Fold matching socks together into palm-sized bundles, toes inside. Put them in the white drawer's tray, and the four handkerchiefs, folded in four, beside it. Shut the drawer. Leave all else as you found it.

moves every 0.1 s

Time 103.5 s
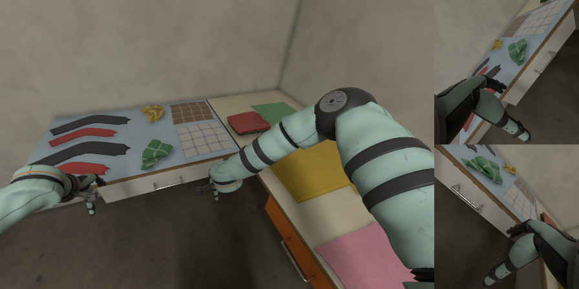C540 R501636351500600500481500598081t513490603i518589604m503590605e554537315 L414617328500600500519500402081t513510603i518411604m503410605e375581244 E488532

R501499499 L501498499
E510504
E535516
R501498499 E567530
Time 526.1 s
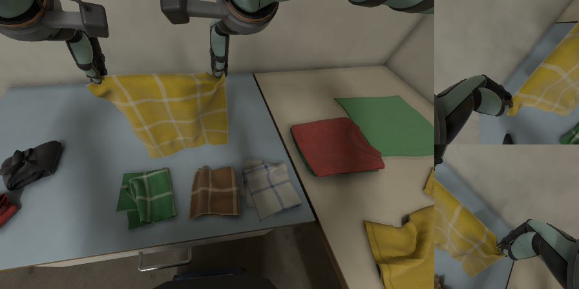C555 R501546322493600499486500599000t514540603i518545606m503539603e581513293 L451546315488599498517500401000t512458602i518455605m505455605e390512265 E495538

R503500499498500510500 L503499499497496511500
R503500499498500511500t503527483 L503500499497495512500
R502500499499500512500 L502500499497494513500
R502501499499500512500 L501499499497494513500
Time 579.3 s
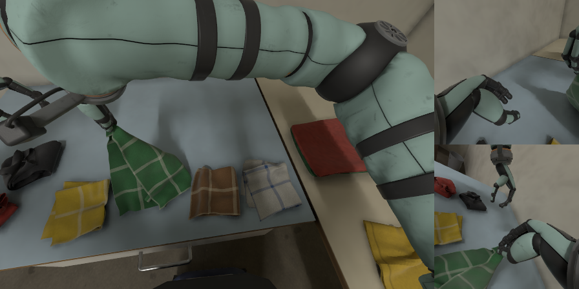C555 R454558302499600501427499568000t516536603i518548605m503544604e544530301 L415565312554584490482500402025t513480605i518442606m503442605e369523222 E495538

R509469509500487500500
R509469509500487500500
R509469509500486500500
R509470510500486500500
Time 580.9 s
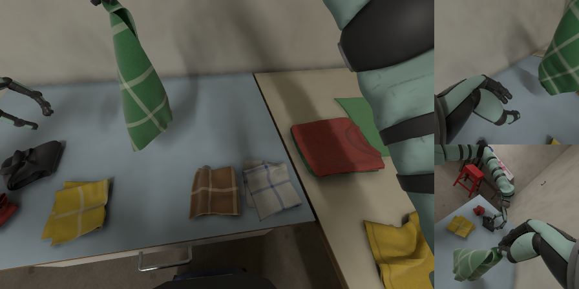C555 R468516315500600500400500502000t517536603i518547606m505541603e544518298 L414565312554584490482500402025t513480605i518442606m503442605e369523222 E495538

R504490500500493500500
R503494500500494500500
R503496499
R502497499i497477488
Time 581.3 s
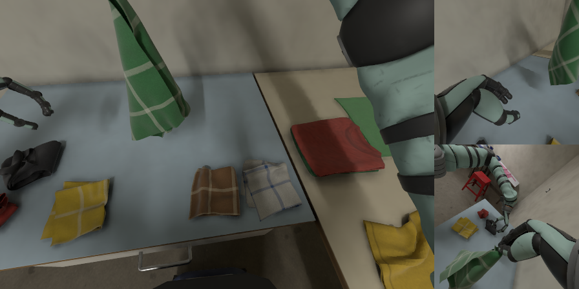C555 R469514315500600500400500493000t516540602i519547606m504540602e543516297 L415565311554584490482500402025t513480605i518442606m503442605e369523222 E495538

hold
Rt501523486
hold
Rt503518489m500497499
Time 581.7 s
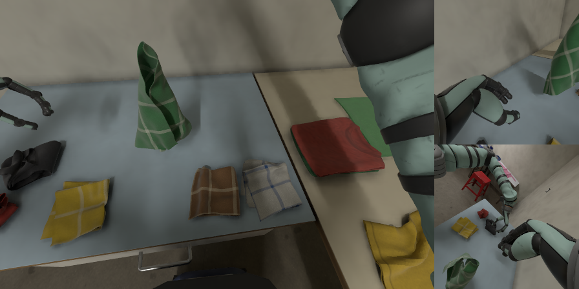C555 R469514315500600500400500494000t514545600i518545605m504537600e543516297 L415565311554584490482500402025t513480605i518442606m503442605e369523222 E495538

hold
hold
hold
Rt504519488
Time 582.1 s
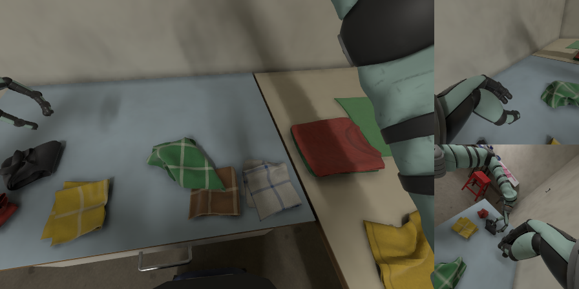C555 R469514315500600500400500494000t513544600i519545605m504535599e543516297 L415565311554584490482500402025t513480605i518442606m503442605e369523222 E495538

hold
Rt503513493i498483492m500502502
Rt501505497i499489496m499504504
R502499499t500500498i499492497m499506504
R503503499500504500500t500497499i500494498m499507505
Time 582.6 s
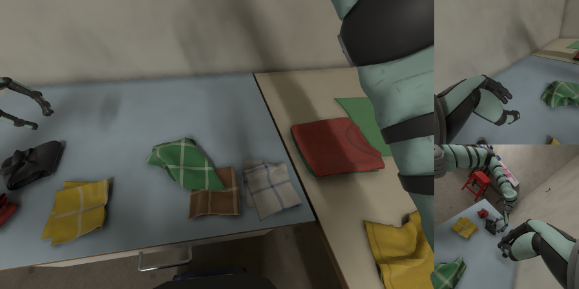C555 R469514316500600500400500494000t513544600i520545606m504535600e543516297 L415565311554584490482500402025t513480605i518442606m503442605e369523222 E495538

R506509498500508501500t498491501i499499500m499510505
R510517498501511501500t498485503i500506502m498514506
R513525498501513501500i501506501m499511504
R515531498500514502500t498486503i500508501m499510502
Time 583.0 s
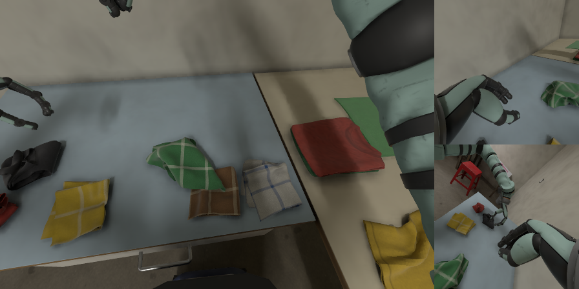C555 R472522315499600501400499510003t512532602i520549607m503546605e552522300 L415565312554584490482500402025t513480605i518442606m503442605e369523222 E495538

R517535497500515502500t499494501i499504500m500504500
R518538497500516501500t500494501i499505500m500506501
R518539496499516501500t501498501i499502499m501503500e527528503
R517536496499516502500t501496501i499504499m501505500e524526501
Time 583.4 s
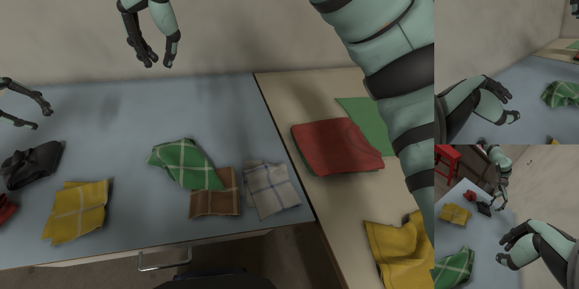C555 R479539314496600502406496534016t511525603i519554607m503552606e565534302 L414565311554584490482500402025t513480605i518442606m503442605e369523221 E495538

R517534496500516501500t501498501i499502500m501503500e523521499
R516532494501516501500t501496501i500504500m500505500
R516530493501516501500t501499501i500501499m500502500
R517530491501516501500t501497500i500503499m500504500
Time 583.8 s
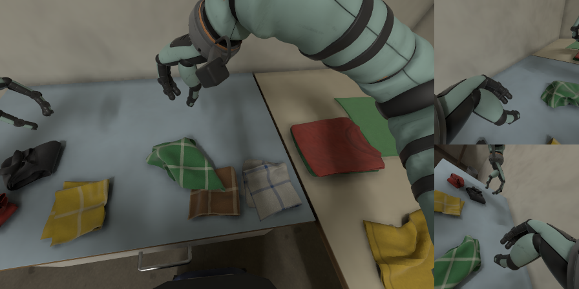C555 R486554312495600504417493556023t512521604i518557606m503557605e576541301 L414565311554584490482500402025t513480605i518442606m503442605e369523221 E495538

R517530488502516501500t500499500i499501499m500501500
R517529486502516501500t500496500i500504500m500504500
R516529485501517502500t500498500i500501500m500501500e510510497
R515529486501517502500t500495500i500505500m500505500
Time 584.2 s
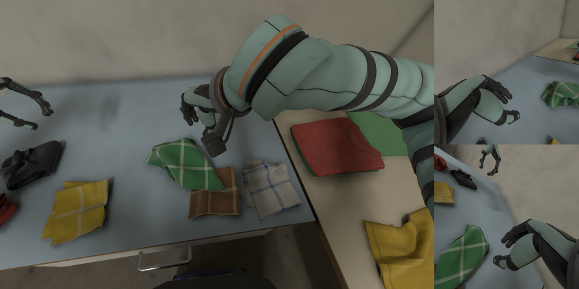C555 R493568307493599508434489575028t513519605i518560605m503560605e582545299 L414565311554584490482500402025t513480605i518442606m503442605e368523222 E495538

R514528486501516501500t500499500i500501500m500502500
R512525487501515501500t500495500i500505500m500505500
R510523488501514501500t500499500i500501500m500501500
R507521489501513500500t500496500i500504500m500503500
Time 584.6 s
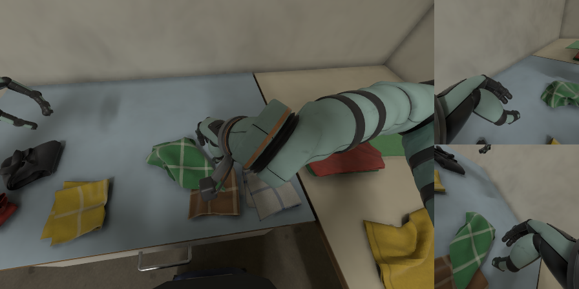C555 R498580302494599512454486588035t512516605i518563605m503564605e582547299 L414565311554584490482500402025t513480605i518442606m503442605e368523222 E495538

R505520490501511500500m500502500
R504520491501509500500
R504520492501509500500
R504519492501508500500
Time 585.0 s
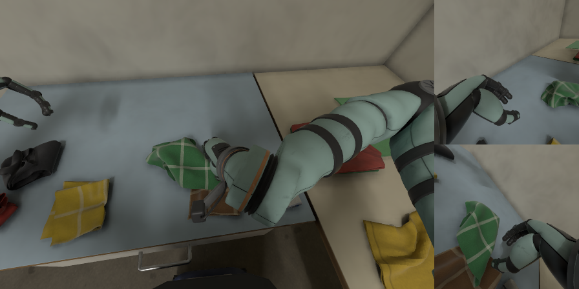C555 R500590298495599515468485594040t512513604i518566605m503565606e577549301 L414565311554584490482500402025t513480605i518442606m503442605e369523222 E495538

R504518493501508500500
R503515494501507500500e490511501
R502513494501507500500
R502509495501506501500
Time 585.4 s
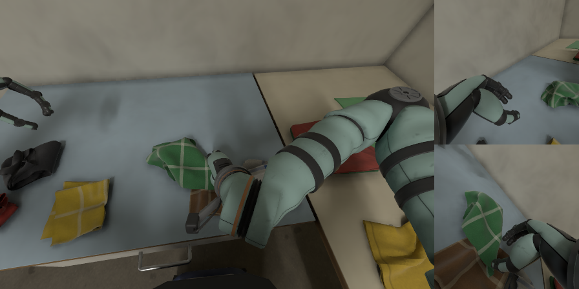C555 R501598296497599517479483596040t512513604i518566605m503565606e572552302 L414565312554584490482500402025t513480605i518442606m503442605e369523222 E495538

R501505496501505501500
hold
hold
hold
hold
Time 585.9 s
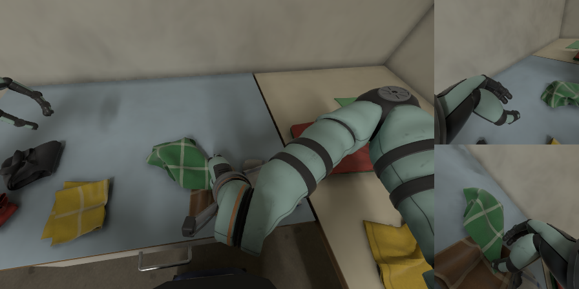C555 R501599295497598517483482597040t512513604i518566605m503565606e570552302 L414565312554584490482500402025t513480605i518442606m503442605e369523222 E495538

R501501499
R500505499
R499508499
R499509499
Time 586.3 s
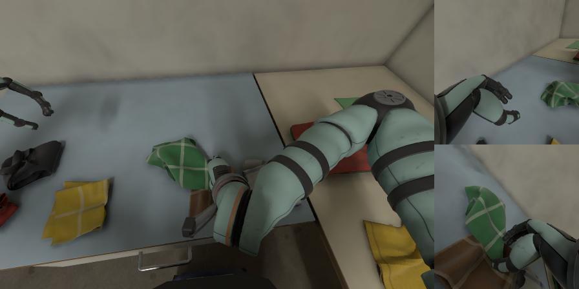C555 R500602295497598517483482597040t512513604i518566605m503565606e570555302 L414565312554584490482500402025t513480605i518442606m503442605e369523222 E495538

R500508499
R500505498
R500502498
hold
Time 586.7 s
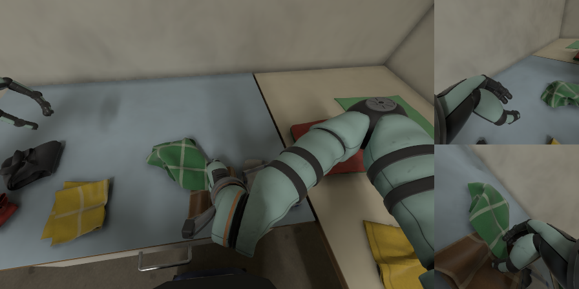C555 R500605295497598517483482597040t512513604i518566605m503565606e569558302 L414565312554584490482500402025t513480605i518442606m503442605e369523222 E495538

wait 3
Rt500502500i500498500m500498500
Rt501505500i500497500
Rt500503500i500498500m500497500
Rt500504500i500498500
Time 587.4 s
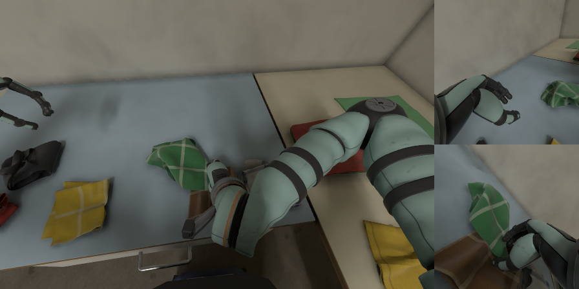C555 R500605295497598517483482597035t513516605i518563605m503563606e569558302 L414565312554584490482500402025t513480605i518442606m503442605e369523222 E495538

R501499499t501511498i500493499m500495499
Rt501516496i500489498m500494498
Rt501513497
Rm500496499
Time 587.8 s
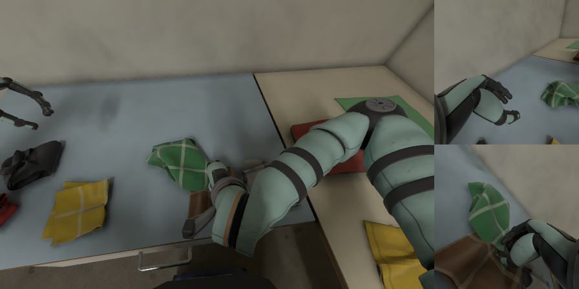C555 R500605295497598517483482597013t514530602i518554604m503557604e570558302 L414565312554584490482500402025t513480605i518442606m503442605e369523222 E495538

Rt500501500
Rt500500501m500497501
Rt500502500i500498500m500497500
Rt500505499i500496500m500496500
R501499498t501510497i499492499m500495499
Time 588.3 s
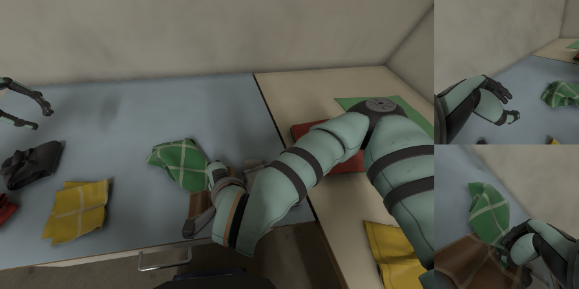C555 R500605295497598517483482597008t514532602i518551604m503554604e570558302 L414565312554584490482500402025t513480605i518442606m503442605e369523222 E495538

Rt501512496i499491498m500495499
R501499497t501512495i499491497m500494498
R501499497t501512495i500490496m500494498
R501499497t501512495
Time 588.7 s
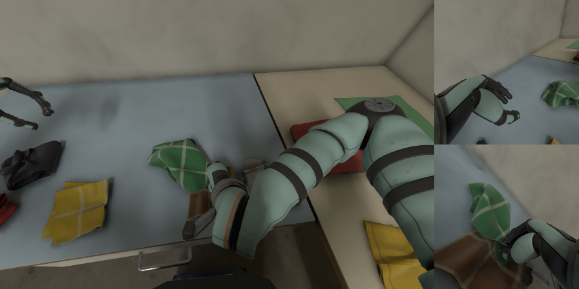C555 R500605295497598517483482597000t514538600i517548604m503547602e569558302 L414565312554584490482500402025t513480605i518442606m503442605e369523222 E495538

R502499496t502515493i500487495m500496499
R502498496t502517491i499485493m500496499
R501498496t502517491i498484493m501495499
R501499497t503518490i498483493
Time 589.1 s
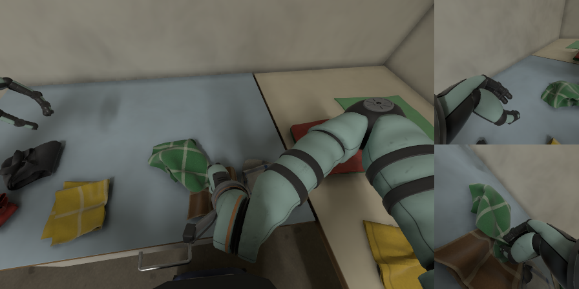C555 R500605293497598517483482597000t513541600i518547604m503545602e569558302 L414565312554584490482500402025t513480605i518442606m503442605e369523222 E495538

R501499498t503518490i498482492m501494498
R501499498t505519489
Rt504520489i499482491m500492497
R501498498500500500500
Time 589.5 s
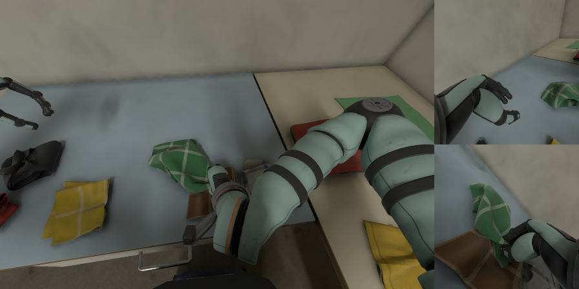C555 R500606293497598517483482597000t513542600i519545604m504545604e568558302 L414565312554584490482500402025t513480605i518442606m503442605e369523222 E495538

Rm500492496
Ri497482491
R501498500t504519489m501492496
R500496501500500500500
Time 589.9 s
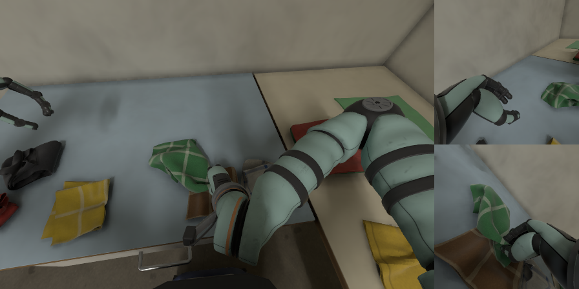C555 R500606293497598517483483597000t512544600i519546605m504546605e568558302 L414565312554584490482500402025t513480605i518442606m503442605e369523222 E495538

R500491503499499500500i497481490m500489495
R500486503498499500500t505518489m500488494
R500482504499499500500i498481490
R498480505499498500500i497481490
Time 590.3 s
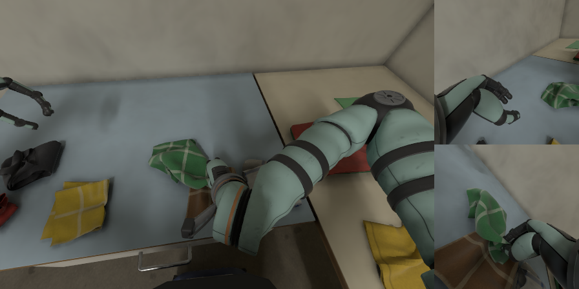C555 R500600295497599515482485597000t512544600i519545605m503545605e570554302 L414565312554584490482500402025t513480605i518442606m503442605e368523222 E495538

R497480506t504518489
R497480507498499500500
R498479508
R497477509499500499500t505518489
